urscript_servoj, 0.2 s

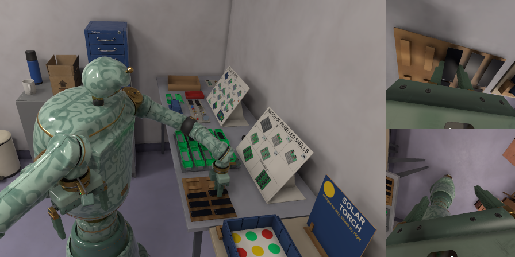R joints 118 93 -62 139 -127 164 -173, 238 -364 317, 1 1 -100, -43 -90 -1, 110. L joints 66 28 -63 89 102 -122 121, 523 155 30, 1 0 -100, 46 -89 0, 31. Torso joints 296. Base. Camera 601 -789 895, -19 84 -51, 97 25 6
servoj([2.0509, 1.6246, -1.0846, 2.4345, -2.2179, 2.8669, -3.0204]) # right
rq_move(0) # right
servoj([1.1532, 0.4865, -1.0970, 1.5539, 1.7888, -2.1301, 2.1148]) # left
rq_move(183) # left
set_torso([0.296])
set_base([0.000, 0.000, 0.0000])

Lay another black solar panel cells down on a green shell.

servoj([2.0516, 1.6250, -1.0868, 2.4361, -2.2139, 2.8617, -3.0152]) # right
servoj([1.1935, 0.5138, -1.0947, 1.6005, 1.8729, -2.1890, 2.1569]) # left
rq_move(197) # left
